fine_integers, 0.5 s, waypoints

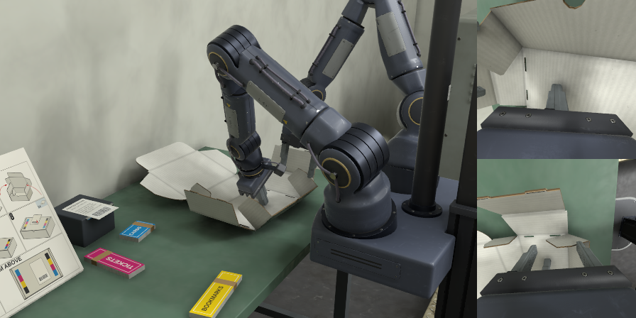R 371 -144 874, 13 0 -99, -99 1 -13, 79. L 421 -50 795, 0 -46 -89, 1 89 -46, 0. Base. Camera -388 1267 1483, 53 -78 -34, -82 -57 1
37063,-14449,87418,-21459,21607,-1430,7918,42101,-4990,79493,84,30489,-7501,0,0,0,0

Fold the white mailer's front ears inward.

42303,-14367,87205,-20774,20901,-2722,7828,42018,-4947,78082,48,30556,-7336,36,-3,-8,-2
